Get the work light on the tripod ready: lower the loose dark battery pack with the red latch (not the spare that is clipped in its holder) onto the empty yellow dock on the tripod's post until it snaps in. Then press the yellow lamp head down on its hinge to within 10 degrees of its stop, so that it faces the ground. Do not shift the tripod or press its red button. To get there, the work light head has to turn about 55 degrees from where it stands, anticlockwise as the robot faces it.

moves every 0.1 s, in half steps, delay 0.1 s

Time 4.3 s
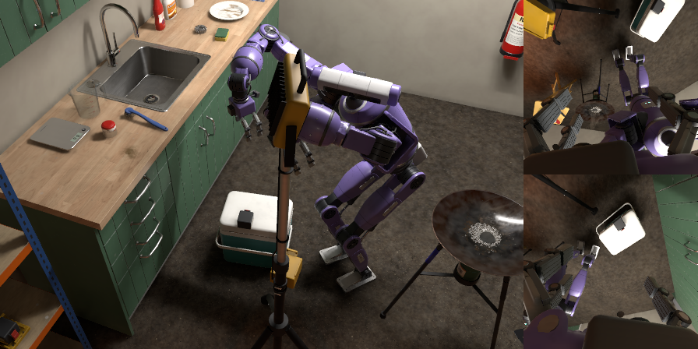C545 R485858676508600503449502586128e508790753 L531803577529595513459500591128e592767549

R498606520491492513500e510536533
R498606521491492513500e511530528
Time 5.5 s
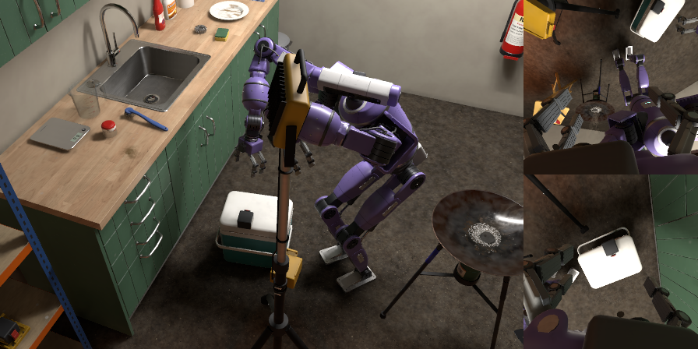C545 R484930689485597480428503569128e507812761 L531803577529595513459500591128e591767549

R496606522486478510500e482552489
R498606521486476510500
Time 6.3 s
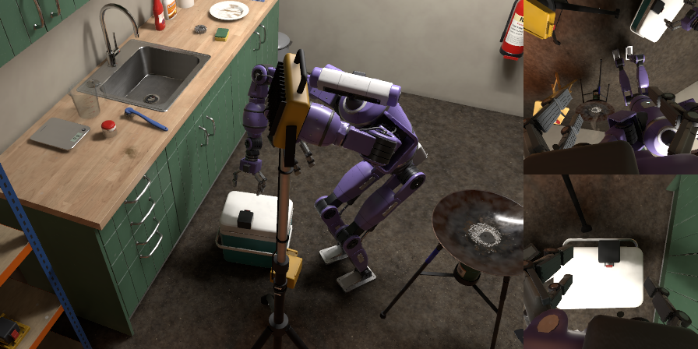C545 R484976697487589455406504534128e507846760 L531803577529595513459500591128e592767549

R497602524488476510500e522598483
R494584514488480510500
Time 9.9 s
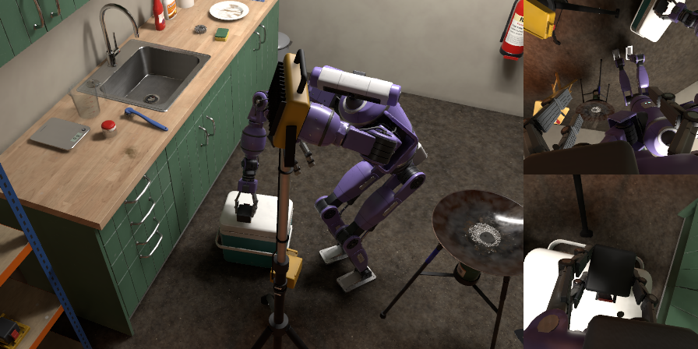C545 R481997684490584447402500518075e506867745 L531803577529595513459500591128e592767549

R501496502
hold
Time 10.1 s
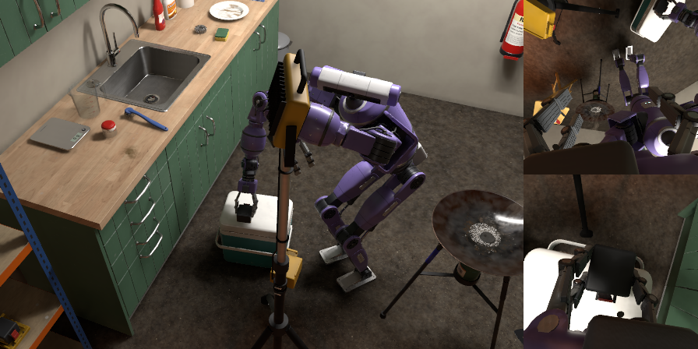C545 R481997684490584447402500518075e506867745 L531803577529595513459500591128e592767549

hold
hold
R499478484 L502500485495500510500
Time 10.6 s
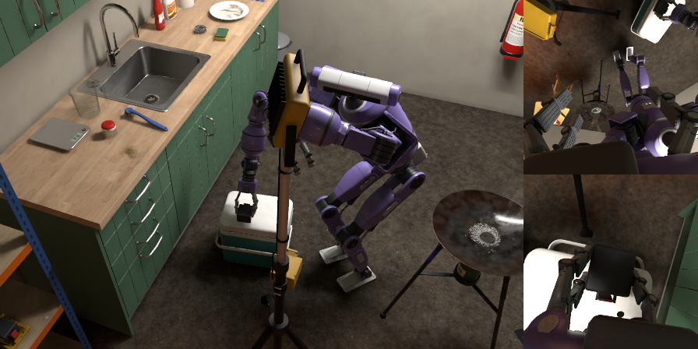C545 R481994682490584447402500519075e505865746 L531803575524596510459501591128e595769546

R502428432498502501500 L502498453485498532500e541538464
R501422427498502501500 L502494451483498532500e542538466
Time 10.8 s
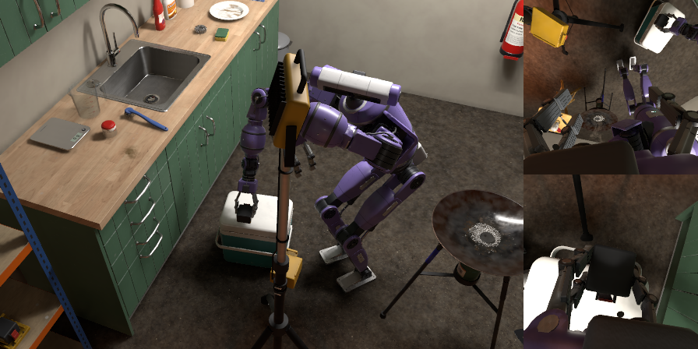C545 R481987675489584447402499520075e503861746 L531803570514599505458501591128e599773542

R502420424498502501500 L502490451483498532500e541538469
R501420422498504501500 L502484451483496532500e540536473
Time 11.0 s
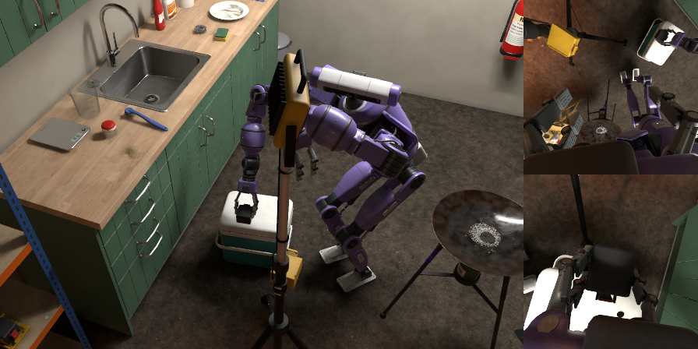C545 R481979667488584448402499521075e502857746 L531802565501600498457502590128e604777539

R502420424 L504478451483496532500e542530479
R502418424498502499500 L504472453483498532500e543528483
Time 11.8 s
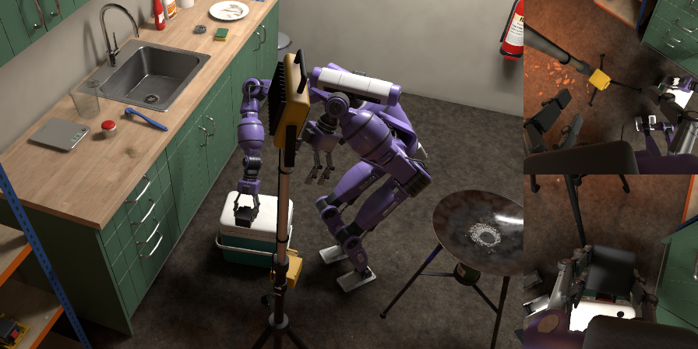C545 R483945633486584448403499525075e492844734 L534788544455584471452504588128e623788533

R502420424498502501500 L518440457483498532500
R501420422498502501500 L523436458483498532500
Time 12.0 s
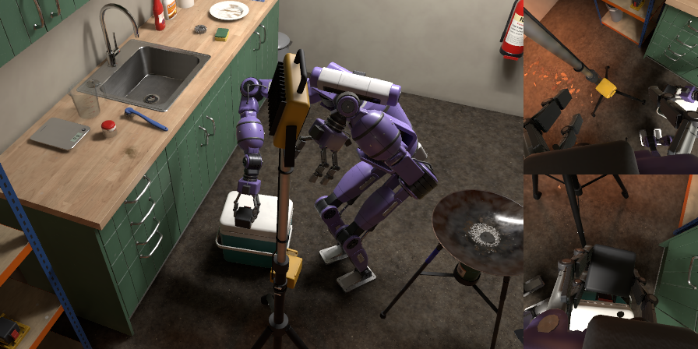C545 R483936625485584448403499526075e490841729 L536781539445576466451504587128e628790533

R502420424498502501500e481466445 L526432461483496532500
R502420424498504501500 L529428464483496532500
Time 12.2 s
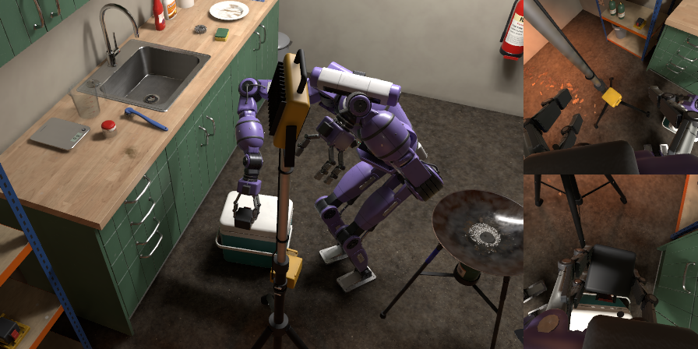C545 R483928616485584448404499527075e488838723 L539774535437567460450503586128e633792533

R500418425 L533424465483498532500
R500418425498502501500 L538422466483498532500
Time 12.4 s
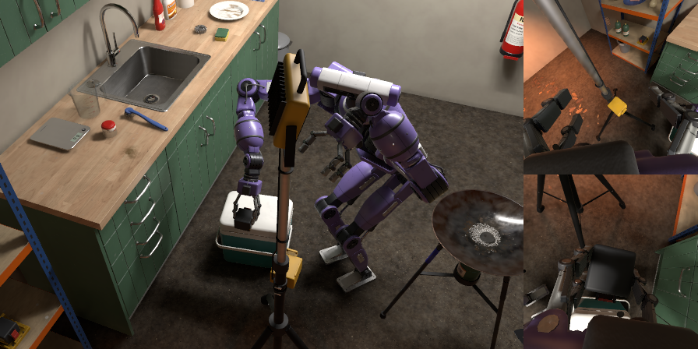C545 R483919608484584448404499528075e487834716 L542766531430556455448503585128e637794533

R502420424498502501500 L543420468483498532500
R502420424498504501500 L545418470483498532500e542516508
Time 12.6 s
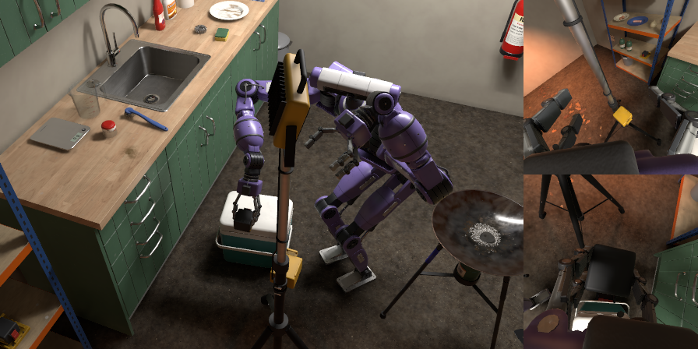C545 R484911600484584448404499529075e486831710 L546757527424544452447503585128e641796534

R503420426 L546418471485496532500e543512510
R500418425498502501500 L539432478485496527500e536510510
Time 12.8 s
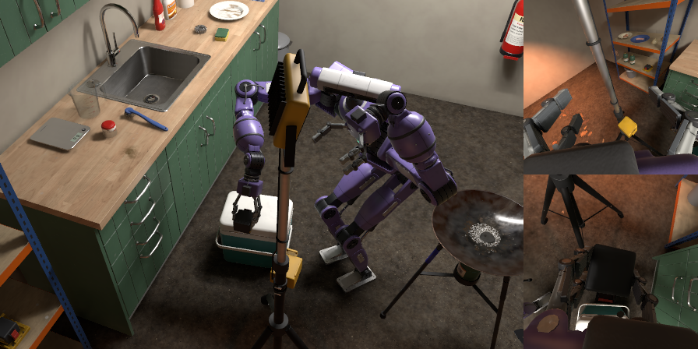C545 R484902591483584448405499530075e486827702 L551748524420531449446502584128e646798535

R500418425498502501500 L531448484490498522500e528510508
R502418424498504501500 L517472493493500512500
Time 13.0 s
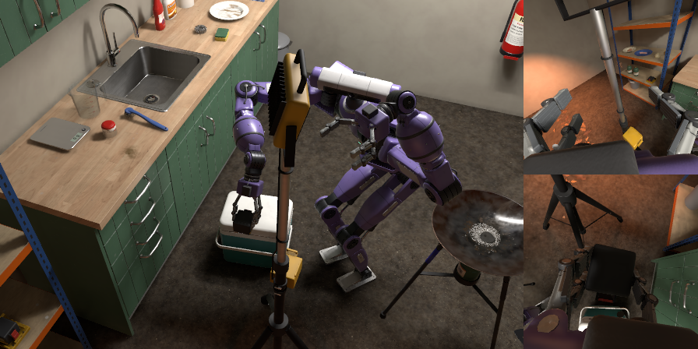C545 R484894583483584448405500531075e486823695 L555741522418521446445501584128e649799536

R503420426 L506492498
R503420426499502502500 L500498500
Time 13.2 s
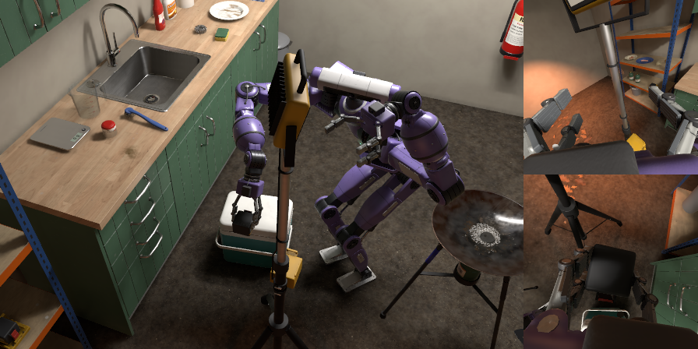C545 R485885574482584449405500532075e487820687 L557739521418517446445501584128e649799536

R501418427498502501500
R502418424498504501500
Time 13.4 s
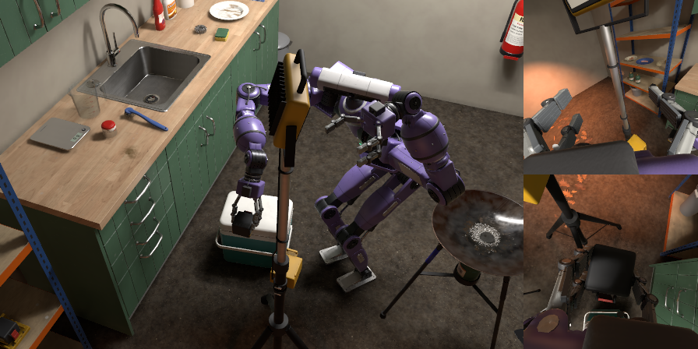C545 R485877566482584449406499533075e489816680 L557739521418517446445501584128e649799536

R502420424
R510424422499502502500
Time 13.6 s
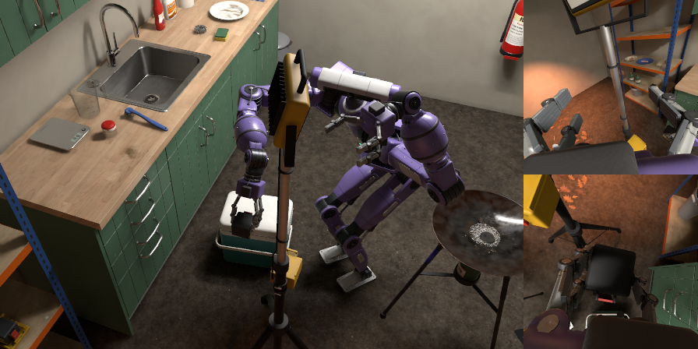C545 R485868558481584449406500534075e492812671 L556739521418517446445501584128e649799536

R520430421e539462421
R538446419498502501500
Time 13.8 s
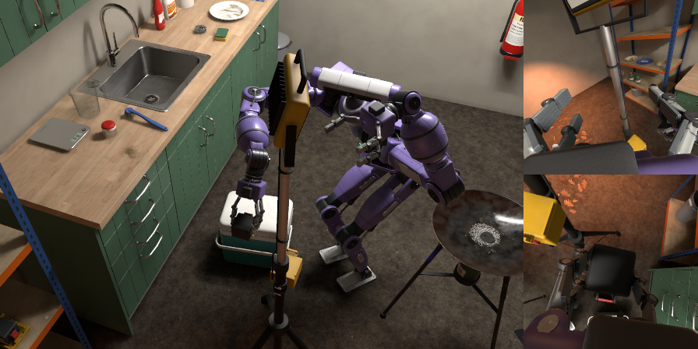C545 R487860549481584449406500534075e497809662 L556739521418517446445501584128e649799536

R549460420
R550474432
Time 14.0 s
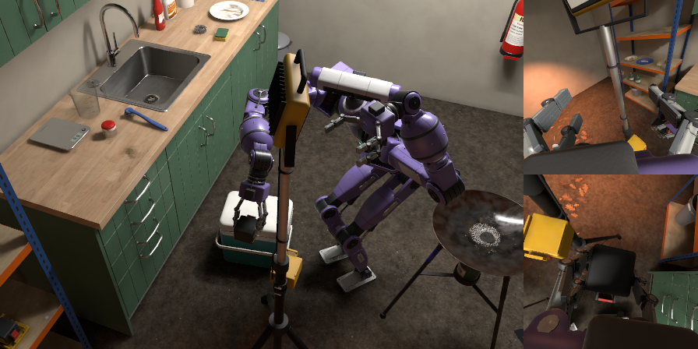C545 R491855540481584449406500535075e502807653 L557739521418517446445501584128e650799536

R541482450
R522490475
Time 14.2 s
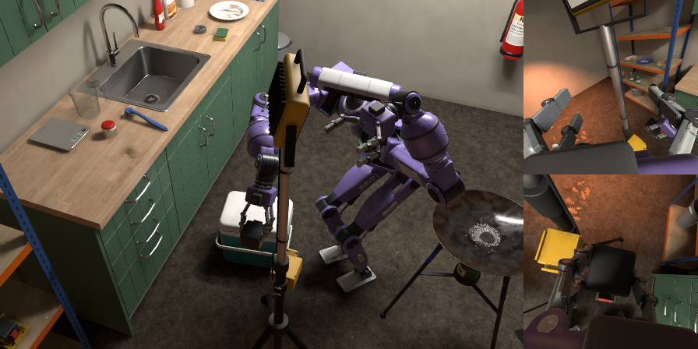C545 R497853533481584449406500535075e507806648 L557739521418517446445500584128e650799536

R506494494
R499498502498500501500
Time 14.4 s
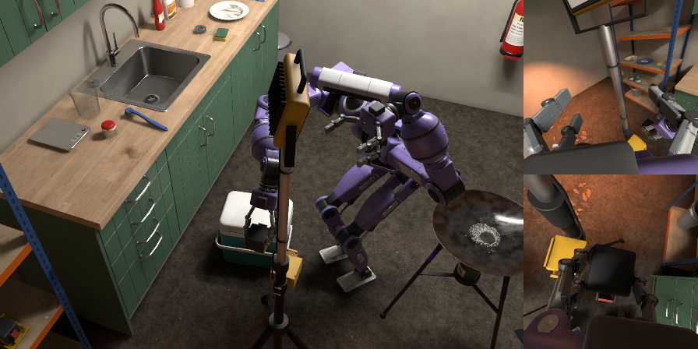C545 R498853531480584449406500535075e508806647 L557739521418517446445500584128e650799536

hold
R504498499
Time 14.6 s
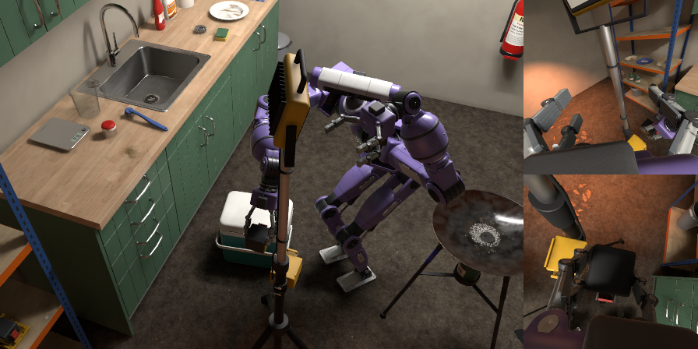C545 R498853531480583449406500535075e507806647 L556739521418517446445501584128e650799536

R525498486
R548502471
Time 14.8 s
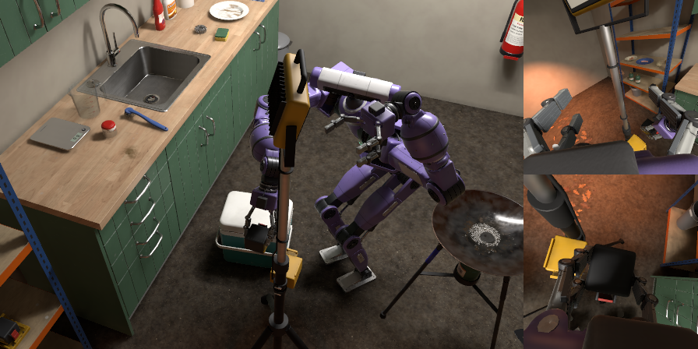C545 R499853530480584449407500535075e508806646 L556739521418517446445501584128e650799536

R567504459500500500500
R576506454 L504500499
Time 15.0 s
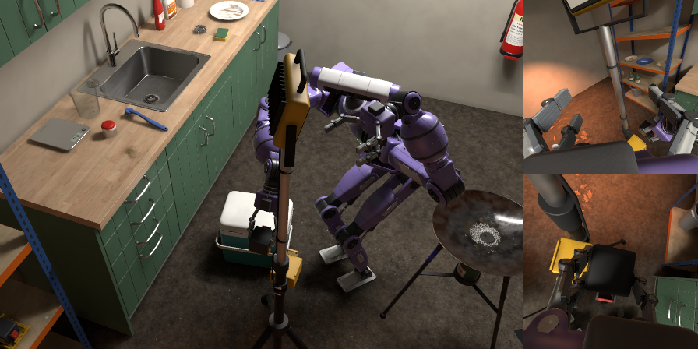C545 R505854527481584449406500535075e513806641 L556739521418517446445501584128e650799536

R575504456500500500500
R564506464
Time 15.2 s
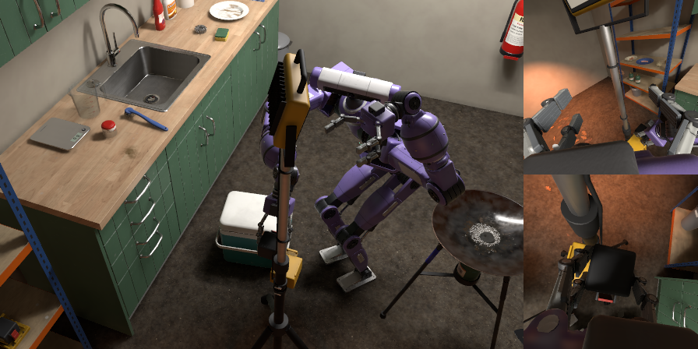C545 R514855521481584449407500536075e518806635 L557739521418517446445500584128e650799536

R549512475
R535518485 L499500502
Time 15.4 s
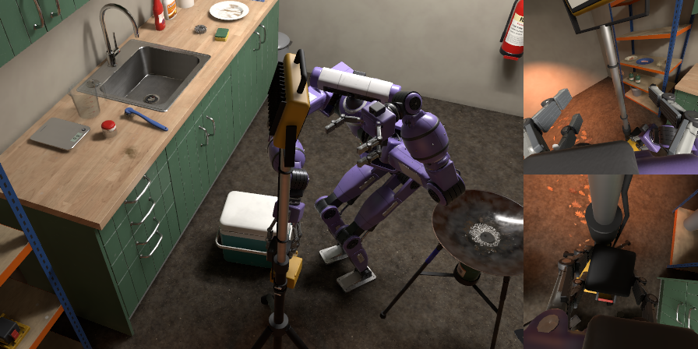C545 R520856518481584449407500536075e522807632 L557739521418517446445500584128e650799536

R517518493
R506512498
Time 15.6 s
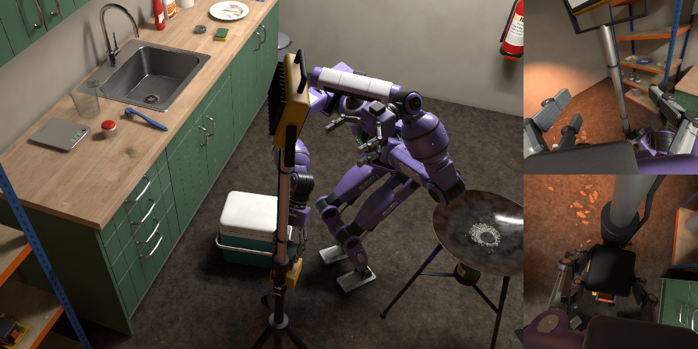C545 R524859516481584449407500536075e523808631 L557739521418517446445500584128e650799536

R501504502
hold
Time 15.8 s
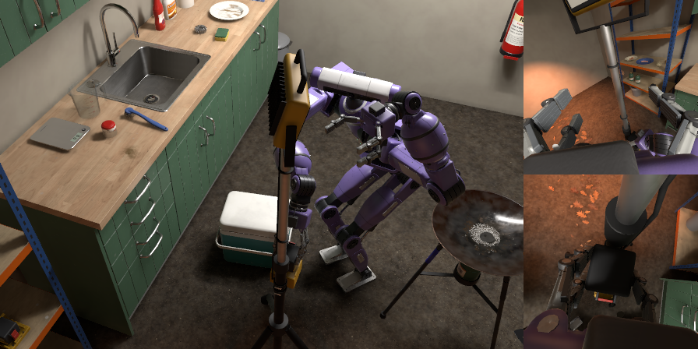C545 R524860516481584449407500536075e523809631 L557739521418517446445500584128e650799536

hold
hold
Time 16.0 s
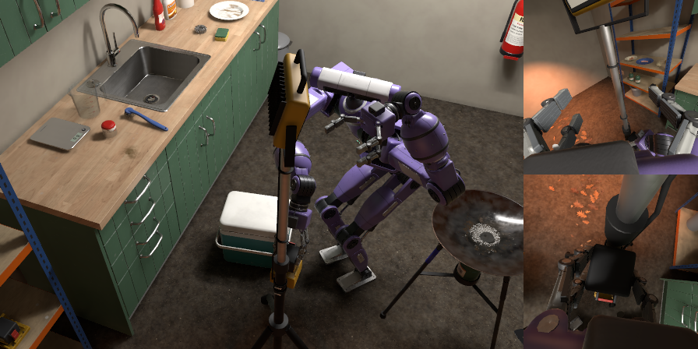C545 R524860516481584449407500536075e523809631 L557739521418517446445501584128e650799536

hold
R499502504502498499500
R500510506
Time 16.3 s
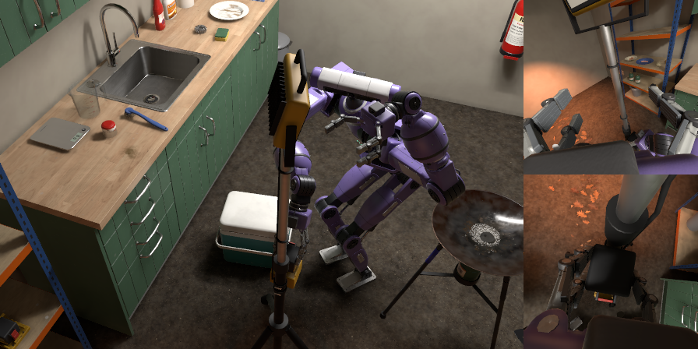C545 R524861516481584450406500535075e523809631 L557739521418517446445500584128e650799536

R502514506
R501514504
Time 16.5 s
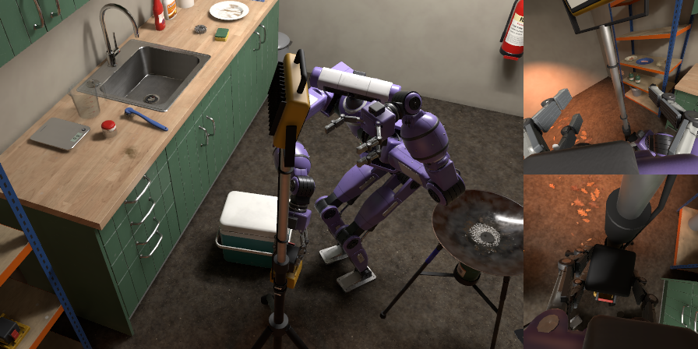C545 R524862517481584450406500535075e522810631 L557739521418517446445501584128e650799536

R502514506
R502514506
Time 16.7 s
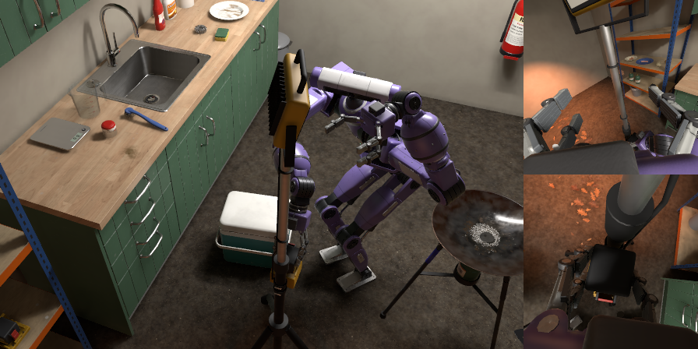C545 R524864517481584450406500535075e522810632 L557739521418517446445500584128e650799536

R502508506
R502508506
R501502504
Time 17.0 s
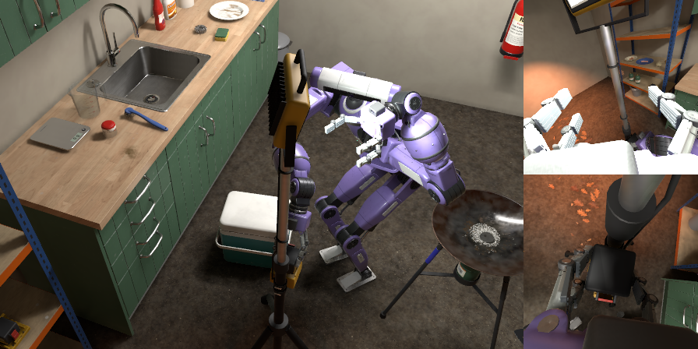C545 R524864517481584449406500535075e522811632 L557739521418517446445500584128e650799536

R501494502
R501488502
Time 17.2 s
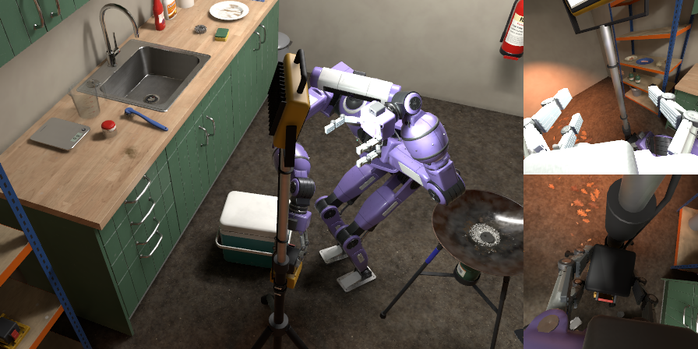C545 R524864517481584449406500535075e522810632 L557739521418517446445500584128e650799536

R499484504
R499482504
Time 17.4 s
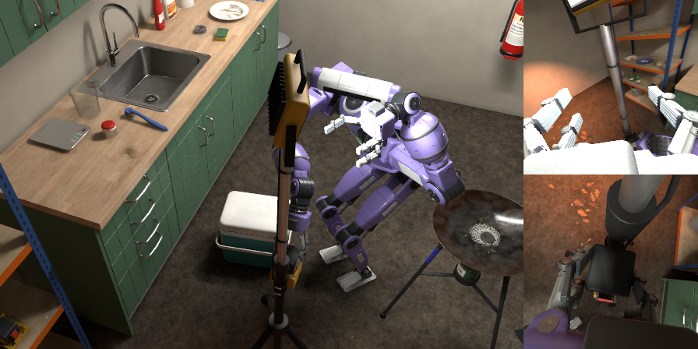C545 R524864517481584449406500535075e522810632 L556739520418517446445500584128e650799536

hold
hold
R499492502500500500519
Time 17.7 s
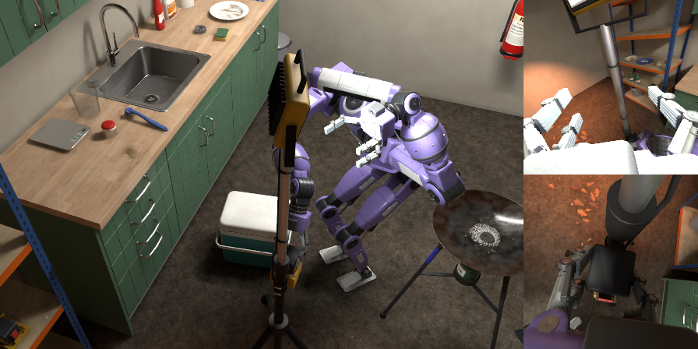C545 R524864517481584450406500535075e522810632 L556739520418517446445500584128e650799536

R501496502500500500525
R501498502
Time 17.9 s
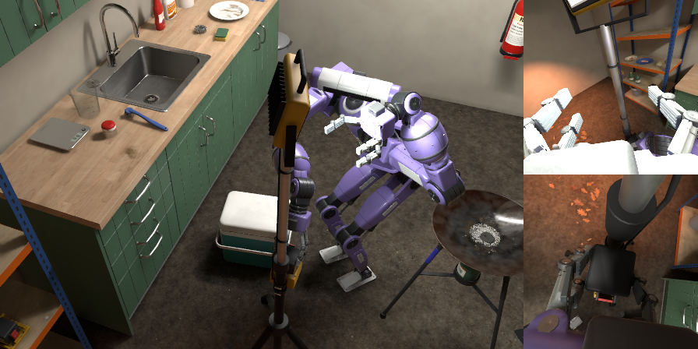C545 R524864517481584450406500535075e522811631 L557739521418517446445500584128e650799536

hold
R501504502 L500500500
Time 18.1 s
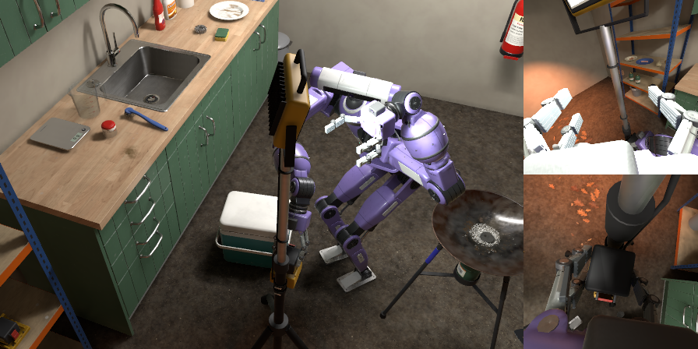C545 R524863517481584449406500535093e522810631 L557739521418517446445501584128e650799536

hold
hold
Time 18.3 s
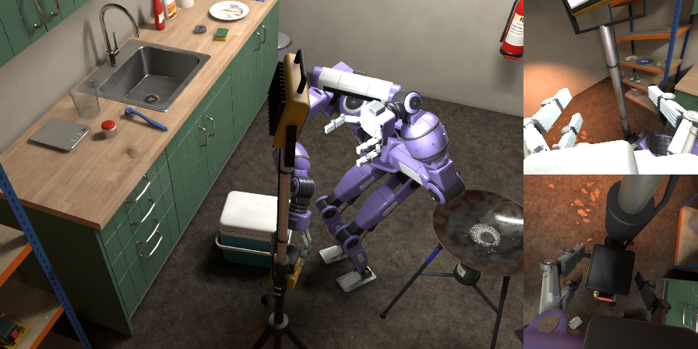C545 R524863517481584450406500535100e522810631 L557739521418517446445501584128e650799536

R501498504500500500528
R508486519
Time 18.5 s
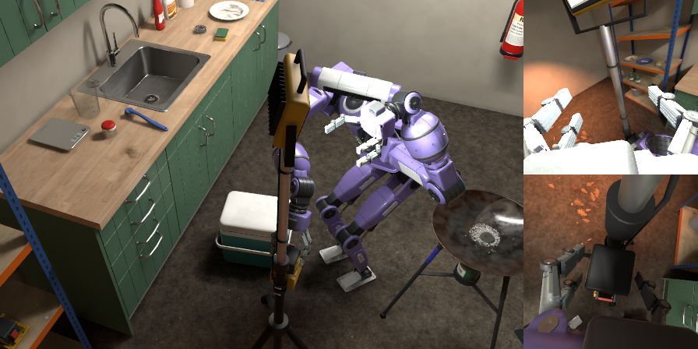C545 R524864517481584450406500535100e522810632 L557739521418517446445501584128e650799536

R514470538
R516462554
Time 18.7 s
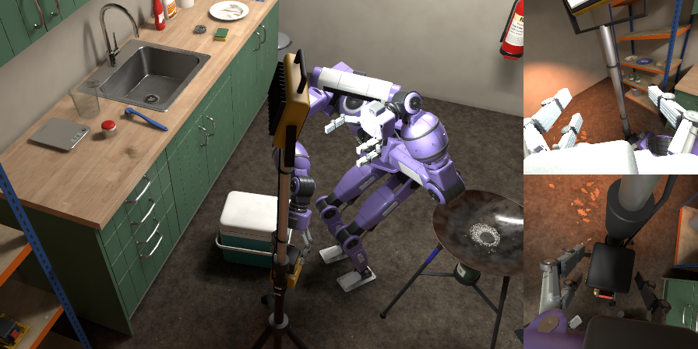C545 R525861520481584449406500535100e519807635 L557739521418517446445500584128e650799536

R517462562
R518464566
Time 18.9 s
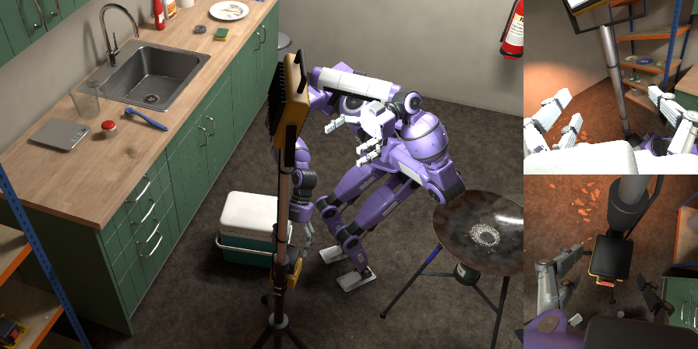C545 R527857526481584449406500535120e514803640 L557739521418517446445501584128e650799536

R517468568
R514474559
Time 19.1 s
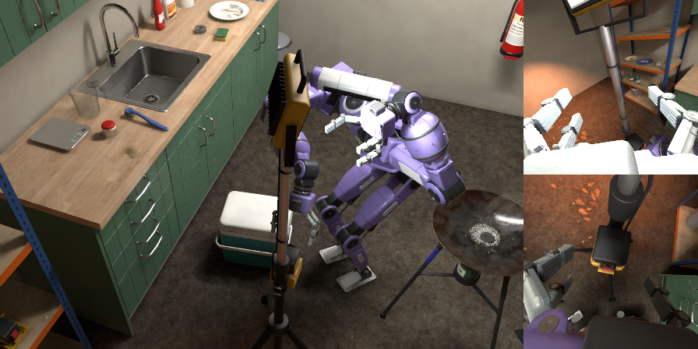C545 R528853533481584449406500535128e510800646 L557739521417517446445500584128e650799536

R511480543
R507490523
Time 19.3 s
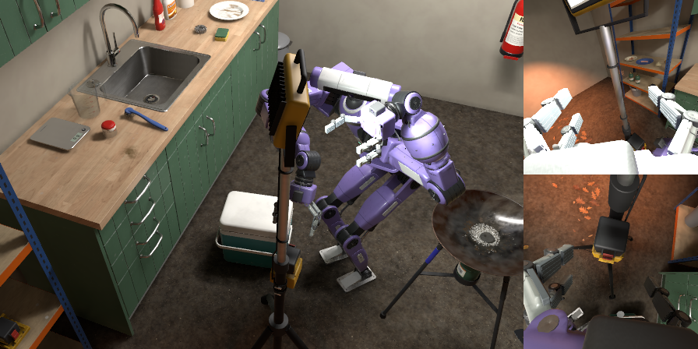C545 R530850540481584449406500535128e508798649 L557739521417517446445501584128e650799536

hold
hold
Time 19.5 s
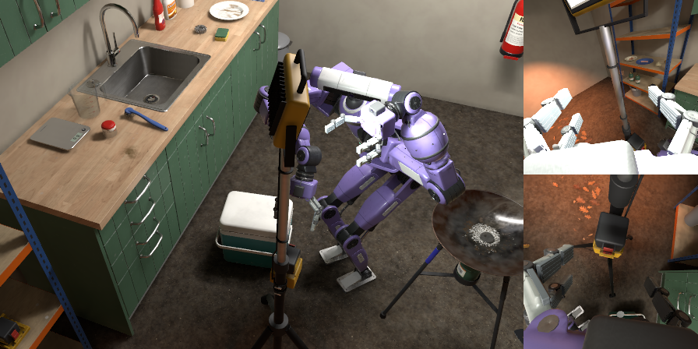C545 R530850541481584449406500535128e508797650 L557739521418517446445501584128e650799536

hold
hold
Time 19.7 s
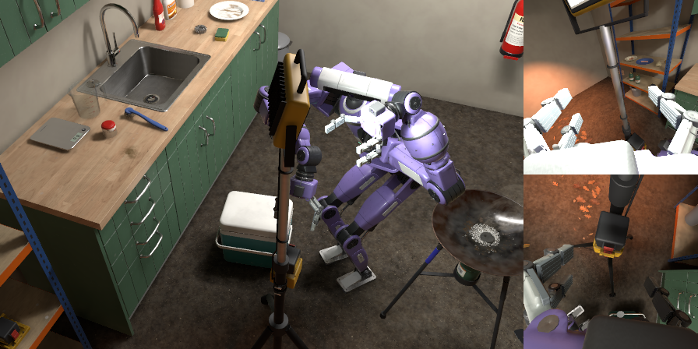C545 R530850541481584449406500535128e508797650 L557739521418517446445500584128e650799536

R500494500 L502494499e503490503
R500482500e502488501 L502484499e512480507
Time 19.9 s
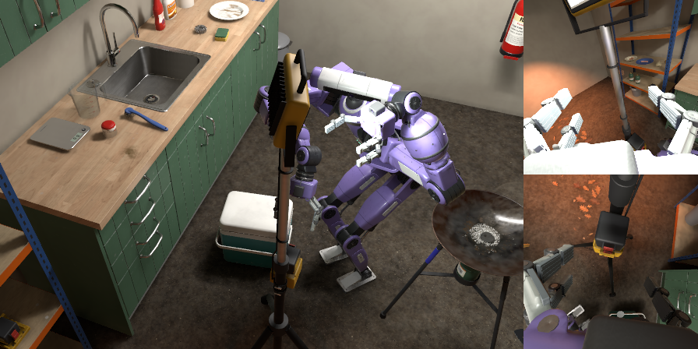C545 R530850541481584450406500535128e508797650 L557738521418517446445501584128e650798536

R500472500e502480501 L502472501e518466511
R500462500e504472501 L503462503e518456511
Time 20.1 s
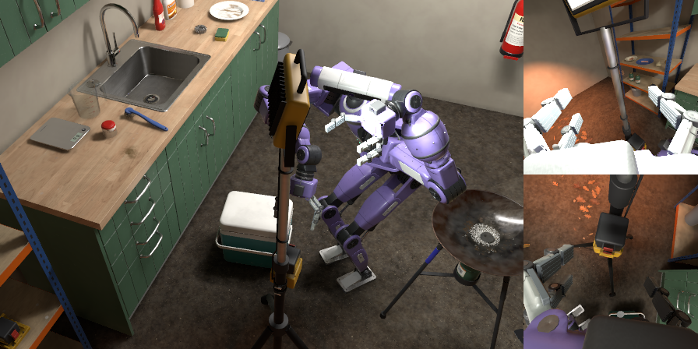C545 R530847541481584450406500535128e508795650 L557736521418517446445501584128e652795538

R500454500e505462503 L503454503e516450510
R500446500e507456504 L502446501501500502500e511446509
